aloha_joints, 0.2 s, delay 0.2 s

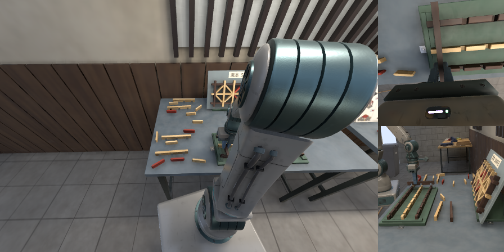R joints 16 1 -17 139 0 40 -18, 310 -160 73, 0 0 -100, -26 -97 0, 11. Torso joints 450. Base. Camera 0 127 622, 66 -19 -73, -28 -96 0
[0.283, 0.010, -0.289, 2.433, 0.008, 0.696, -0.320, 0.10, 0.450, 0.000, 0.000, 0.000]

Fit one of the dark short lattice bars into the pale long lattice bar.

[0.288, 0.065, -0.291, 2.460, 0.037, 0.616, -0.349, 0.00, 0.450, 0.000, 0.000, 0.000]
